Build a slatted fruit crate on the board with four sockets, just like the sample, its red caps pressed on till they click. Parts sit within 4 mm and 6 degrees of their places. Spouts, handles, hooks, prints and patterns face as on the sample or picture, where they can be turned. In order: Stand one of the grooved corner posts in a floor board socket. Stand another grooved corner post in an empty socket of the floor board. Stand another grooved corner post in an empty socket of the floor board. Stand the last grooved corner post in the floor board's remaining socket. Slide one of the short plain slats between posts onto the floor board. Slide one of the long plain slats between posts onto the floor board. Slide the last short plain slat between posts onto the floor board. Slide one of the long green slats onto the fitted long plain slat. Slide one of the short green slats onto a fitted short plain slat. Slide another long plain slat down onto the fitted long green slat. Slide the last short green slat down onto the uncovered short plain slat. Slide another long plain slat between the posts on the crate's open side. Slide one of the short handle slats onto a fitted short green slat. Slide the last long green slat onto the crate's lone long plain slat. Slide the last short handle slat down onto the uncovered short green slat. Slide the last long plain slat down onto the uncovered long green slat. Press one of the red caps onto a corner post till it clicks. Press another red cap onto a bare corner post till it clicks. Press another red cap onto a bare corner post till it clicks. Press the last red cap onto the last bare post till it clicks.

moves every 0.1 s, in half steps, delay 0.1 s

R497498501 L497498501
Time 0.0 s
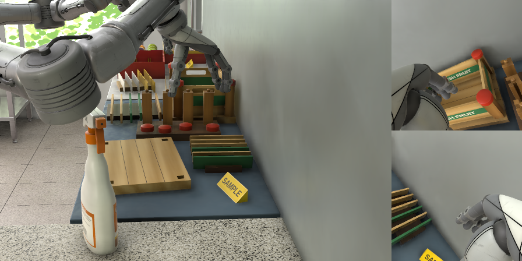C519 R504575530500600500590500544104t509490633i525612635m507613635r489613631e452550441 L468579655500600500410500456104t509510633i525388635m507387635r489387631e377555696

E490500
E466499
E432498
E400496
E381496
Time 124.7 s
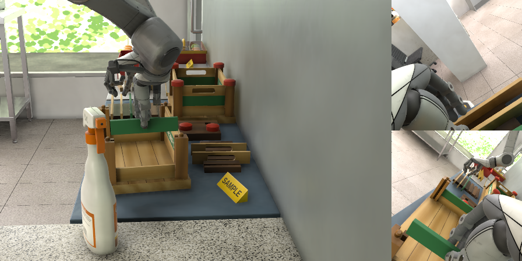C519 R475594530497599510480490597002t517541633i525560635m507559634r489547560e443500440 L439618678493600500599507514013t516464634i526435635m507435636r489456571e426500699

Rt498515495
Rt498515495m499493497 L498500500
Rt498515495
Rt497515494 L498500500
Rt497515494
Rt497515494
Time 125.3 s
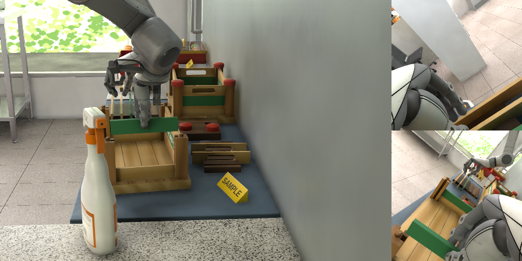C519 R475594530497599510480490597002t517541634i525560635m507559635r489547560e443500440 L439618678493600499599507515013t516464634i526435635m507435636r489456571e426500699

Rt497515494
R500498500498498504500t497515494
R500498500497496510500t497515494
R500500500497494512500t497515495
R500504500497496510500t497515495
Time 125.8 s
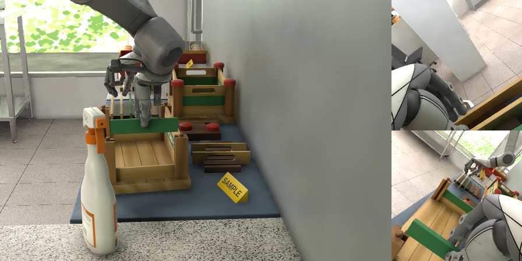C519 R475594530494599509479490597002t517541633i525560635m507559635r489547560e444500441 L439618678493600499599507515013t516464634i526435635m507435636r489456571e426500699

R500510502497498508500t497515495
R500514502500500506500t497515494
R500514502500500502500t497515494
R500510502500500496500t497515494
R500508502501500492500t497515495
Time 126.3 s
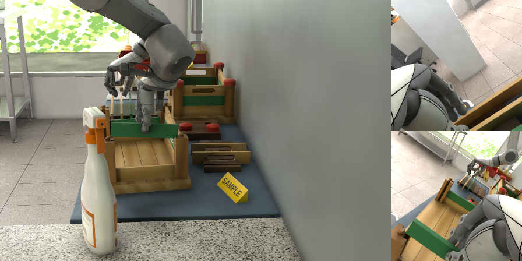C519 R476598530487599507477490597002t517541633i525560635m507559635r489547560e446504444 L439618678493600499599507515013t516464634i526435635m507435636r489456571e426500699

R496508504501500490500t497515495
R494506501501500492500t497515495
R496506498502500494500t496515494
R497506494502500494500t496515494
R496506496500500494500t496515494
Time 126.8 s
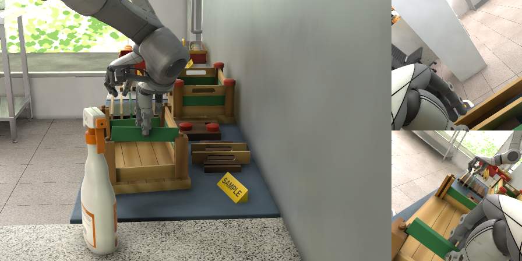C519 R476600530494599509477490597002t517541634i525560635m507559635r489547560e444505442 L439618678493600499599507515013t516464634i526435635m507435636r489456571e426500699

R496504500t496515494
R494506503500500496500t496515494
Rt496515494
Rt496515495
Rt496515495
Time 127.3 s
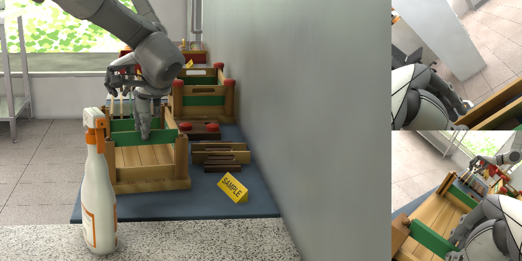C519 R475602530497600509476491597002t517541633i525560635m507559635r489547560e444505442 L439618678493600499599507515013t516464634i526435635m507435636r489456571e426500699

Rt496515495
Rt496515494
R498508500t496515494 L484502499e494512505
R498522500t496515494 L468508497498502500500e476516518
R496536500500500502500t496515494 L462518499e474528518
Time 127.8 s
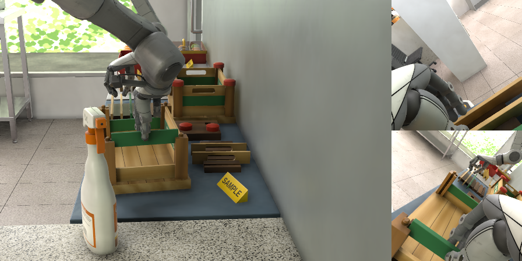C519 R475603530497600509476491597002t517541634i525560635m507559635r489547560e444507443 L437618678493600499599507514013t516464634i526435635m507435636r489456571e423501701

R496544500t496515495 L466528499e477536512
R496544500t495515495 L478534500e484540503
R500534500502500500500t495515495 L490536501
R500522500t495515494 L498530500
R498516500t496513495i499494498m499494497 L498520498
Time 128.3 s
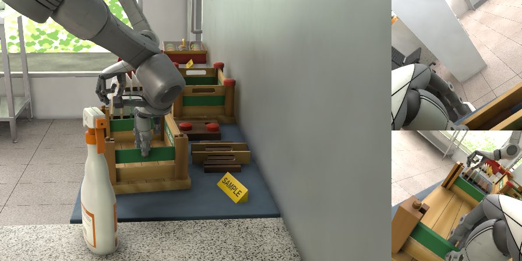C519 R475613530496599510476489597002t517541634i525560635m507559635r489547560e444514445 L431626678493600499599507514013t516464634i526435635m507435636r489456571e420510701

Rt498505498i500498499m500498499 L498508498
Rt500499500i500501500m501500500 L498502502
Rm500501500 L498500502
R498498500i500501500m500501500
Rt500499500i500501500m500501500 Li500501500m500502500
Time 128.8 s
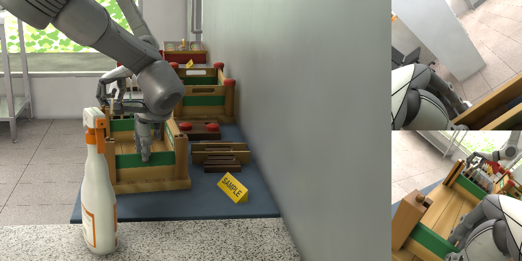C519 R475615530496599510476489597005t517539634i525561635m507561635r489547560e444515445 L432629677493600499599507514013t516464634i526435635m507435636r489456571e420511701

Rt500498500i500502500m500502500 Lt500497501i500505500m500505500
Rt500497500i500502500m500502500 Lt501496501i500505500m500506500
R498496500t500499500i500502500m500503500r500499502 Lt501495500i500506500m500506500
Ri500502500r500498505 Lt501494500i500506500m500506500
Rt500500501r500499506 Lt501496499i500502500m500502499
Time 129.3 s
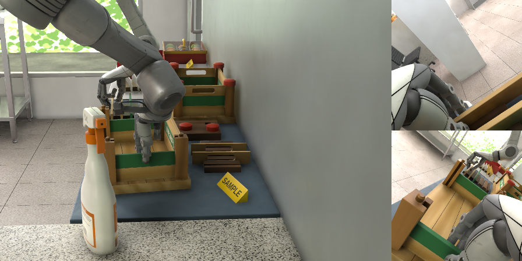C519 R475615530496599510476489597011t516537634i525564635m507564635r489546561e444515445 L432628677493600499599507514005t516462635i526440636m507441636r489456571e420511701

Rr500499506 Lt501489496i499504498m499505497r500500498
Rt500499500r500499505 Lt502482493i498506496m499507495r500500497
Rm499501500r500498504 Lt502479492i498508496m499509495r500500497
Rr500499503 Lt502481493r500500497
R498496502 Lt502481493i498509497r500500497
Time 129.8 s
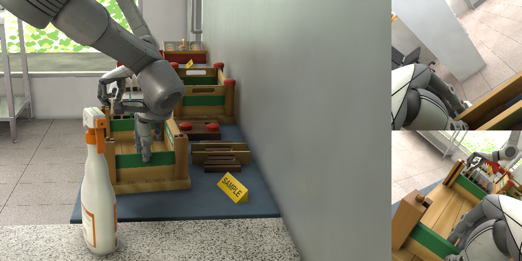C519 R475615530496599510476489597012t516536634i525565635m507565635r489544570e444515445 L432629678493600499599507514002t517460634i526441635m507441636r489456568e420511701

R498482502 Lt502481493r500500497
R498464500 Lt502481493r500500497
R504442502498502500500e509460493 L498488500t502481493r500499497
R516426505498504500500e513450493 L498474500t502481493r500499497
R543428516498512500500 L498464502t502481493
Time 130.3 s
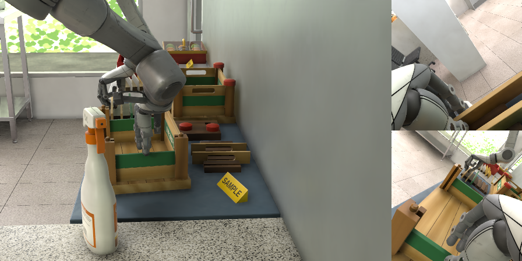C519 R476606530496600509477490597013t516536634i525565635m506565635r489544571e445507443 L432627677493600499599507514002t517460634i526441635m506441636r489456563e420509702

R572442526496520500500 L498460498t501481493r500499498
R594464532494524498500 L501450482t501481493
R603484535492526497500 L507442460t501481493r500499499
R605494535492528497500 L514448433500498500500t501481493r500499499
R604498535494528498500e548516552 L518458409t501481493
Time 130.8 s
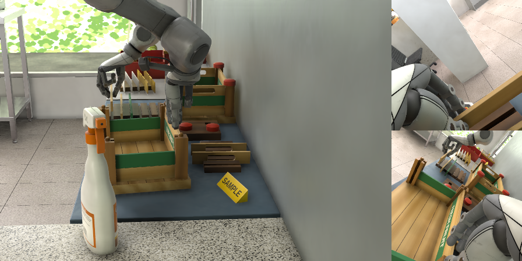C519 R498595537498600505496495600013t516536634i525565635m506565635r489544571e454507451 L433615672493600499599507514002t517460634i526441635m506441636r489454561e422500703

R590500529494526498500 L519468393500498502500t501481493
R576504524494522498500 L521474389t501481493
R549516516496514498500 L519478389t501481493e547504446
R521526510 L519478391498498500500t501481493e549504438
R504520502498502496500 L521478391t501482493
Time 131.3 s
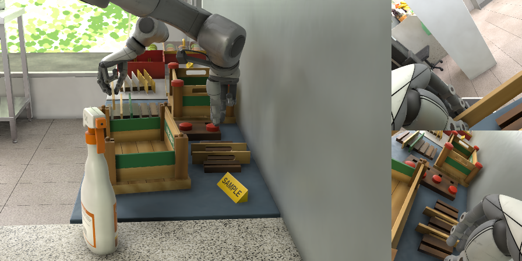C519 R518598543499600500514500599013t516536634i525565635m506565635r489544571e462511461 L439607644493600499599507515002t517460634i526441635m506441636r489454560e434499689

L519478393498498500500t501482493
R496500500 L519478393t501482493
R496500502500500500500 L519478393500498498500t501482493i497509496
L521478391500496498500t501482493
R498498502 L521478393t501482493
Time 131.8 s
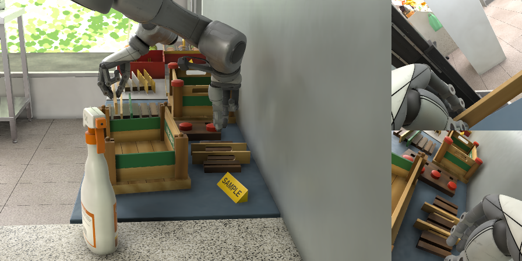C519 R518600543500600500515500599013t516536634i525565635m506565635r489544571e462511461 L445602615493600499598507517002t517460634i525441635m506442635r489454560e444501671

L521478393498498500500t501482493
L519478393t500482494
L519478393498498500500t500482494
L519478393t500482494
L521478393498498498500t500482493
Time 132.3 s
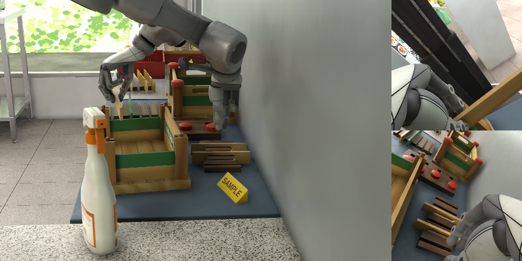C519 R518600543500600500515500599013t516536634i525565635m506565635r489544571e462511461 L451597586492600499598508519002t517460634i525441635m506442635r489454560e450503649

L519478395t500482493
L516480407498498498500t500482493
L512484425t500482493
L508498452500498498500t500482493
L504512476t500482494
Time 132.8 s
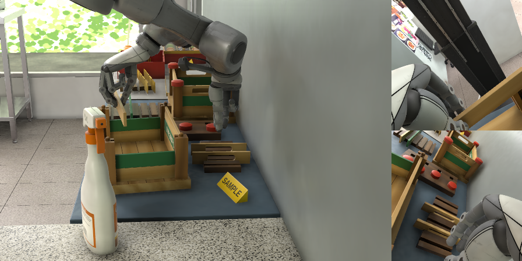C519 R518600543500600500515500599013t516536634i525565635m506565635r489544571e462511461 L456592562493600499598507520002t517460634i525441635m506442635r489454560e451505630

L499514492t499482494
Lt499482494
Lt499482493
Lt499482493
Lt499482493
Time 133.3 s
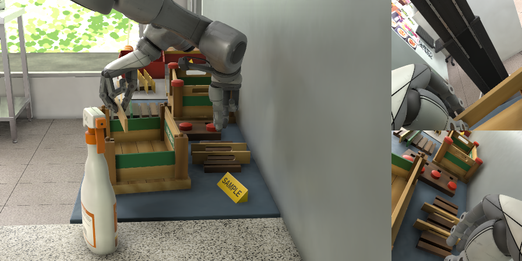C519 R518600543500600500515500599013t516536634i525565635m506565635r489544571e462511461 L456595560493600499598507520002t517460634i525441635m506442635r489454560e451507628

L490498501500502500500t499482493
L478498500502504500500t499482494
L466498499502506500500t499482494
L460498499504508500500t498482494
L466502499504506502500t498482493
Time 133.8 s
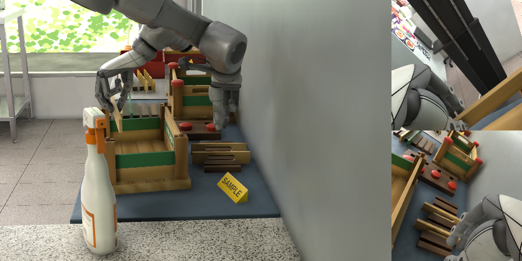C519 R518600543500600500515500599013t516536634i525565635m506565635r489544571e462511461 L452595559493600500598507517002t517460634i525441635m506442635r489454560e451506628

L476506500502504502500t498482493
L486512501502502502500t498482493
L494514500t498482493
L496512496502500500500t498482494
L497510492498500498500t498482494e493526493
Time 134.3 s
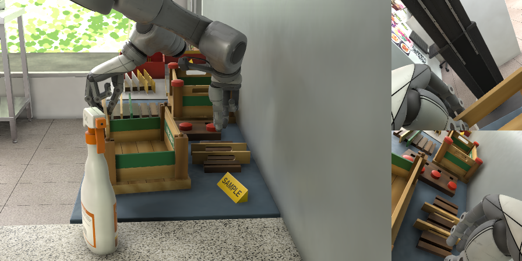C519 R518600543500600500515500599013t516536634i525565635m506565635r489544571e462511461 L448597559492600503599508514002t517460634i525441635m506442635r489454560e451508626

L494510496496500498500t498482494e492528503
L496510502494500498500t498482493e493526509
L498506504t497482493e493522509
L500506504496500500500t497482493e494520505
L502504502t497482493e494516501
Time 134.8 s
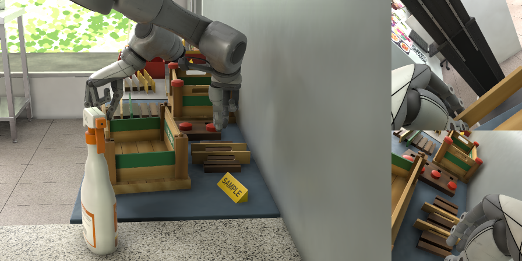C519 R518600543500600500515500599013t516536634i525565635m506565635r489544571e462511461 L448600558493600500599507514002t517460634i525441635m506442635r489454560e449514628

L502504504498500500500t497482493e496510500
L498506504498500498500t497482494
L494506503498500498500t497483494
L494504503498500500500t497483494
Lt497482493
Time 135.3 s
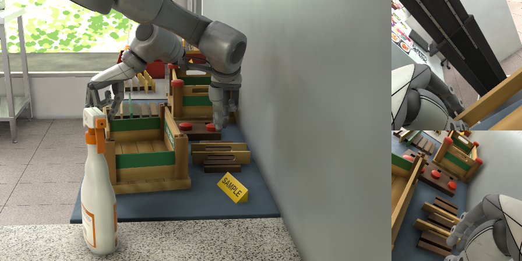C519 R518600543500600500515500599013t516536634i525565635m506565635r489544571e462511461 L448602558493600498599507514002t517460634i525441635m506442635r489454560e448516629

Lt496482493
Lt496482493
Lt496482493
Lt496482493i499509497
L498502502t496482493
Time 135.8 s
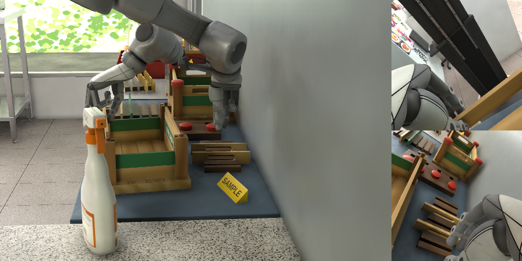C519 R518600543500600500515500599013t516536634i525565635m506565635r489544571e462511461 L448602558493600497599507514002t517460634i525441635m506442635r489454560e448516629

L498516502t496482493e490526495
L496532502t496482493e483546493
L496546502t496482493e475556488
L496554502t496482493e474554480
L498556502t496482493m500508496e476546474
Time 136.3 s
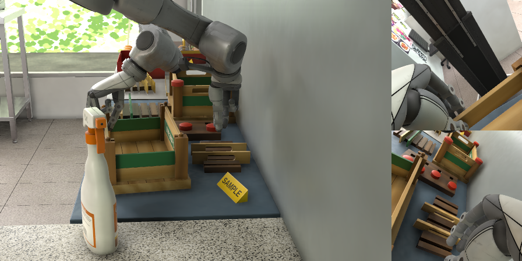C519 R518600543500600500515500599013t516536634i525565635m506565635r489544571e462511461 L448610558493600497599508514002t517460634i526441635m506442635r489454560e444526627

L498554502t496482493e478538472
L498546502t495482493
L498534502t495482493
L498522502500500498500t495482493
L498512502t497489497i499505498m499505498
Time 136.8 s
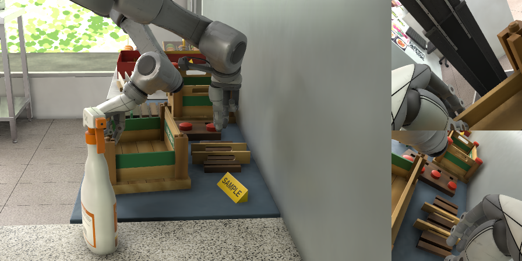C519 R518600543500600500515500599013t516536634i525565635m506565635r489544571e462512461 L448622558493600498599508514002t517460634i526441636m507442635r489454560e439533622

Lt499498500i500501500m500501500
R498496506 Lt500501500i500499500m500499500
R498492520502498500500
R499494540502494500500 L498496502t500501499i500499499m500499499
R499508564502490498500 Li500499500
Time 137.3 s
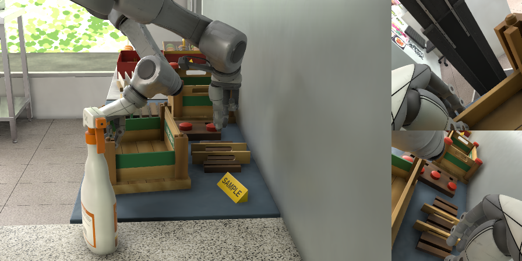C519 R518599545500600501514499599013t516536634i525565635m506565635r489544571e463512463 L448624558493600498599507514006t517461634i526439636m507440636r489454560e439533622

R499526582504488498500 L496490502t499504500i500496500m500496500
R500536594504486498500 L496474502
R500540596504486498500 L498454502t500502500m500496500r500501503
R500540596506486499500e527544591 L498432504r500502506
R499536588506486499500 L497414510t500499500r500503507
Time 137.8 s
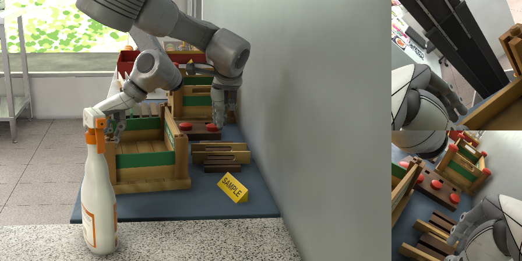C519 R519608568500600504502496600013t516536634i525565635m506565635r489544571e470524482 L448617559494600498599507514013t516465634i526435636m507435635r489454562e443528626

R498528572504488498500 L498404522r500501506
R498522554502492498500 L499408540i499500500r500500505
R498520530 L500428568502500504500
R497518514 L503456591r500500502
L504488603500500504500
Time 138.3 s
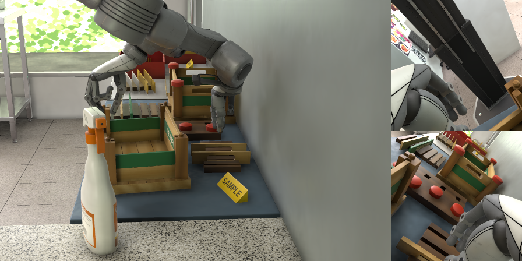C519 R520615582499600507494493600013t516536634i525565635m506565635r489544571e471530495 L448596569493600498599507514013t516464634i525435636m507435635r489456570e448514644

R498500502 L505510607500500504500
L505520609
L505522609502500504500
L505520609502500504500
L503520609
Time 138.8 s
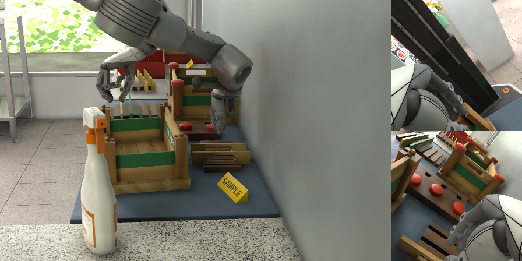C519 R520616583500600507494493600013t516536634i525565635m506565635r489544571e471530495 L450599597490600498598510514013t516464634i525435636m507435635r489456571e443514665

L503520607500500502500
L503520607500500504500
L503520607
L505520607502502502500
L505520607502502502500
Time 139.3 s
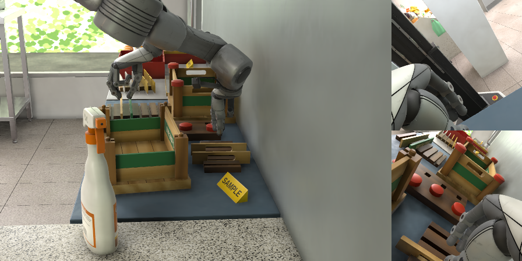C519 R520616583500600507494493600013t516536634i525565635m506565635r489544571e471530495 L451604622488599497598513514013t516464634i525435636m507435635r489456571e437514678

L505520607502500502500
L503520607502500502500
L503520605
L503520605500500502500
L505520605
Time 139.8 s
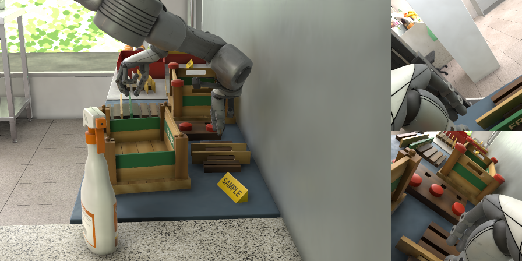C519 R520616583500600507494493600013t516536634i525565635m506565635r489544571e471530495 L453610653485599497598515514013t516464634i525435636m507435635r489456571e429514690

L506520603502500502500
L504518597
L502514578502502502500
L501512556
L502514530
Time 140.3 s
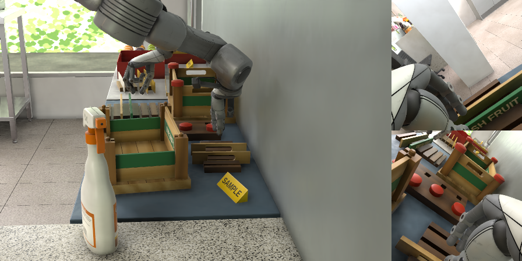C519 R520616583500600507494493600013t516536634i525565635m506565635r489544571e471530495 L455615678483598497597518514013t516464634i525435636m507435635r489456571e425517692

L499514512
L498508502
hold
hold
hold
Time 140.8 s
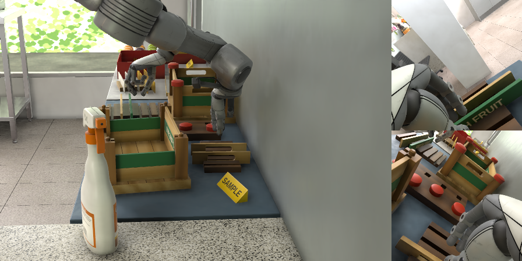C519 R520616583500600507494493600013t516536634i525565635m506565635r489544571e471530495 L455618681483598497598517514013t516464634i525435636m507435635r489456571e425519691

hold
hold
R498498498
L498496498
R498498498
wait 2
R496514498500498500500
R496532498
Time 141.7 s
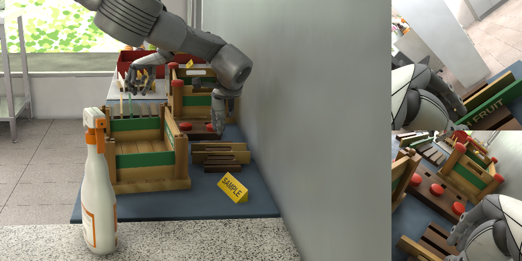C519 R520617582500600507494493600013t516536634i525565635m506565635r489544571e471531495 L455617681483599498598517514013t516464634i525435636m507435635r489456571e426519691

R496540498
R496538500
R496530500500500500500
R498518500
R498508500
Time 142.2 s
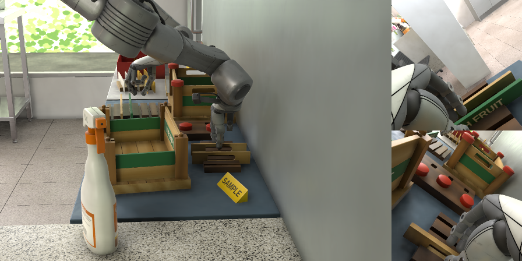C519 R520627582499600507493493600013t516536634i525565635m506565635r489544571e469536500 L455617681483599497598517514013t516464634i525435636m507435635r489456571e426519691

hold
R496498498
Rt500501500i500499500m500499500
Rt501504500i500495500m500496500
Rm500496500
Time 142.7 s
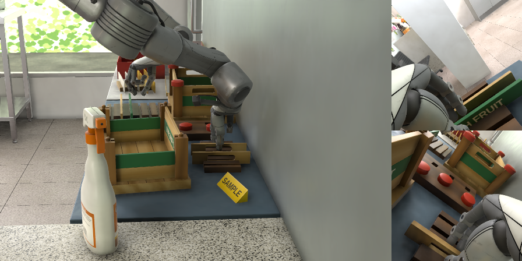C519 R520627582499600507493493600012t516536634i526564635m506565635r489544571e469537500 L455617681483598497598517514013t516464634i525435636m507435635r489456571e426519691

Rt501504500i500495500m500495500
Rt501504500i500495500m500495500
Rt500499500i500500499m500495500
Rt500504499i499497499m500499499
Rt501512496i499495498m500497497r500500497
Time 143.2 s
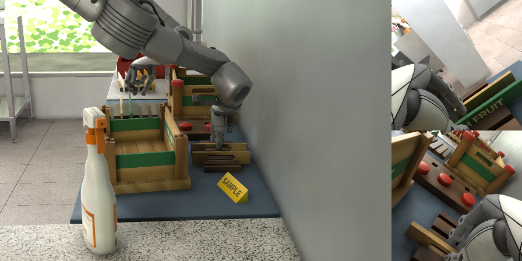C519 R520627582499600507493493600005t516538635i526560635m507559636r489544571e469537500 L455617681483598497598517514013t516464634i525435636m507435635r489456571e426519691

Rt502520493i498492497m500494496
Rt502519493i498491496m500493496r500500497
Rt502518493m499492496r500500497
Rt502517494r500500497
Rt502517494r500500497
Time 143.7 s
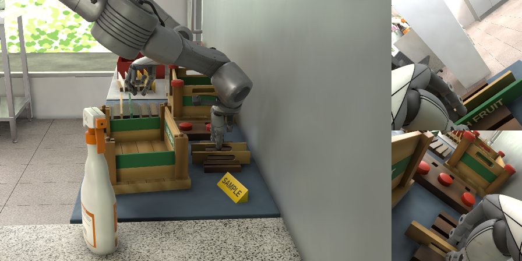C519 R520627582499600507493493600002t517541634i526559635m507559635r489544567e469537500 L455617681483598497598517514013t516464634i525435636m507435635r489456571e426519691

Rt501517494r500501497
R498496500t501517494r500501497
R498484500t501517494r500501497
R498470500t501518494e510482495
R498462498t501518494r500501498
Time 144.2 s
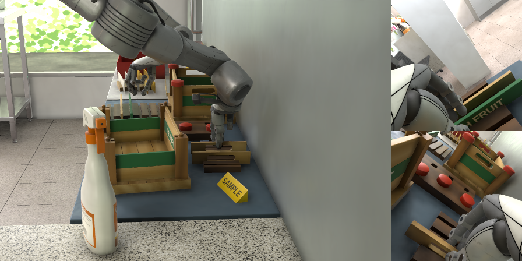C519 R520624582499600507493493600002t517541634i526559635m506559635r489545562e470535499 L455617681483598497598517514013t516464634i525435636m507435635r489456571e426519691

R496456498t501518494
R494440500t501517493r500502499
R490422501t501517493
R478406504t501517493e515448465
R461402505500496500500t501517494e513444463
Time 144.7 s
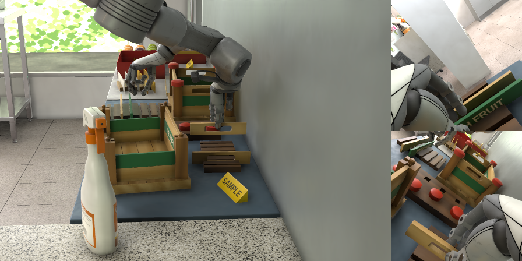C519 R518607583500600507493493600002t517541634i526559635m506559635r489547560e472525490 L455617681483598497598517514013t516464634i525435636m507435635r489456571e426519691

R439414511500494500500t501517494e507454464
R416434515500494502500t501517494e501470468
R400460518502492502500t501517494e494488473
R392480519502490502500t501517494 L498498500
R388492521500490502500t501518494
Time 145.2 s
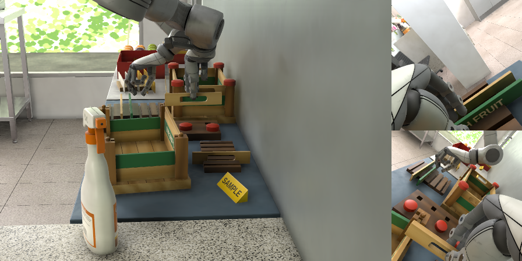C519 R496592587499600507487493599002t517541634i526559635m506559635r489547560e472518480 L455617681483598497598517514013t516464634i525435636m507435635r489456571e426519691

R388494523500492502500t501518494
R388492523500492500500t501518493
R390492521500492500500t501517493
R404494518500492502500t501517493
R423498514502492502500t501517494
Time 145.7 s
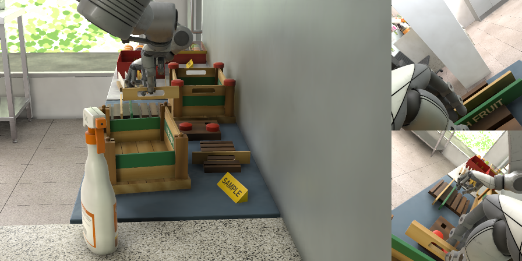C519 R469591592499600507480493598002t517541634i526559635m506559635r489547560e467526479 L455617681483598497598517514013t516464634i525435636m507435635r489456571e426519691

R451508508t501517494
R476518504500498500500t500517494
R490514501t500518493m500493497
Rt500518493
Rt500517494
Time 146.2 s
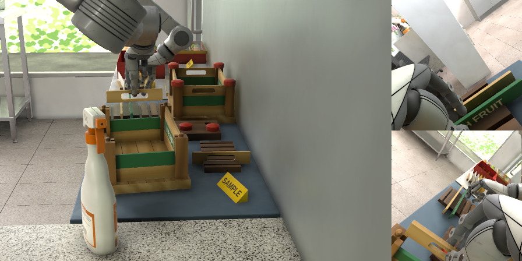C519 R462593594498600507478493597002t517541634i526559635m507560635r489547560e465530480 L455618681483598497598517514013t516464634i525435636m507435635r489456571e426519691

Rt500517494
Rt500517493m499492496
R498498500498500504500t500517493i498491497
R500500500497500508500t500517493
R500504500497500508500t500517494
R500508498498500506500t500517494
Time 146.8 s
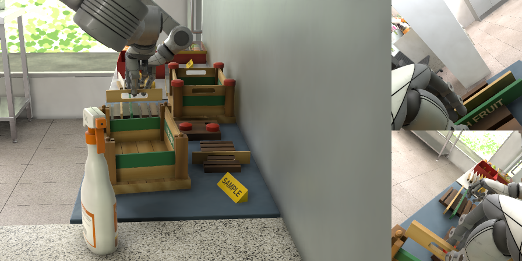C519 R462594594495600506478493597002t517541634i526560636m506560635r489547560e467529481 L455618681483599498598517514013t516464634i525435636m507435635r489456571e426519691

R500510498498500506500t500517494
R500512500500500506500t500517494
R500512502500500502500t500517494
R500512502500500496500t500517494
R498510502501502492500t500517494
